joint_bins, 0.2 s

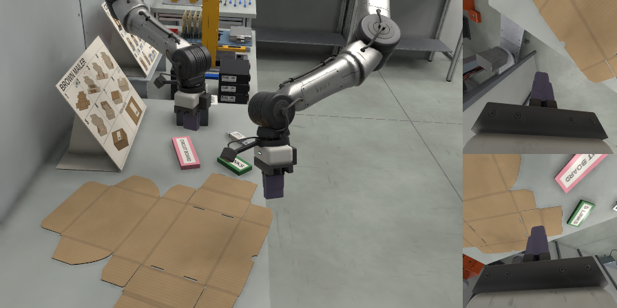R joints 64 25 -92 89 66 -77 156, 503 -82 194, 0 0 -100, -100 -2 0, 0. L joints 61 17 -74 51 44 -72 -15, 692 201 195, 28 21 -94, -75 -56 -35, 0. Torso joints 533. Base. Camera 1438 373 762, -80 -29 -53, -37 93 5

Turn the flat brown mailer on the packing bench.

128 128 127 128 128 129 128 1 128 127 128 126 128 129 127 1 113 128 128 128
